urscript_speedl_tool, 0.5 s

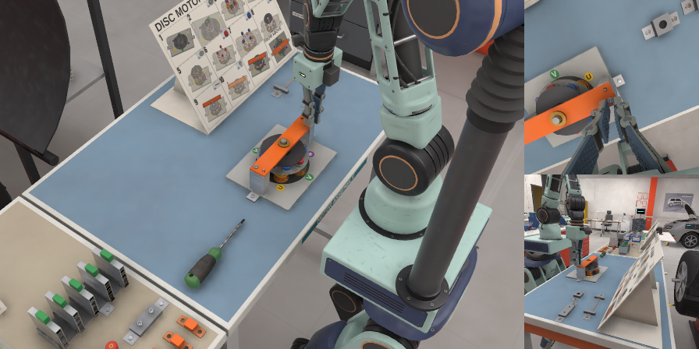R 127 942 1024, 0 100 0, 71 0 70, 9. Base. Camera 1039, 1 75 67, 100 -1 0

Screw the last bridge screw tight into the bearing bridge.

speedl(in_tool([0.004, -0.011, 0.000, 0.01, 0.00, 1.62]), a=5)
rq_move(255)
set_base([0.000, 0.000, 0.000])
